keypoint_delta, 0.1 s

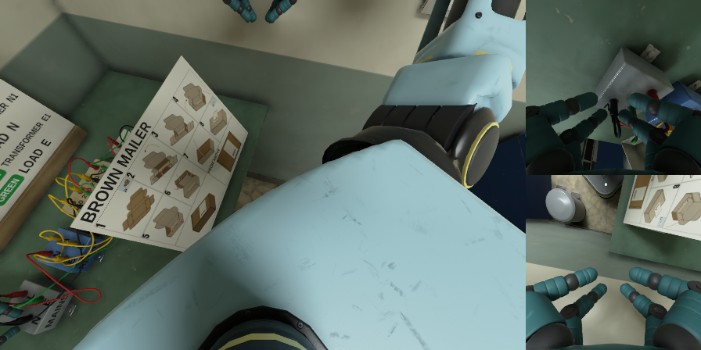R -5 266 469, 0 100 0, -100 0 4, 33, tips 19 -24 109, 19 24 109, -19 17 131, -19 -17 131. L -555 522 -138, 34 94 8, -24 1 97, 32, tips 18 24 109, 19 -24 109, -19 -16 130, -19 15 129. Base. Head -40 68. Camera 596, 0 93 38, 100 0 0

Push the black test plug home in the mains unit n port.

R500500500496500500505500500i500500500m500500500r500500500 L500498501501501495499501504t500500500i500500499m500500500r500501502 B500500500
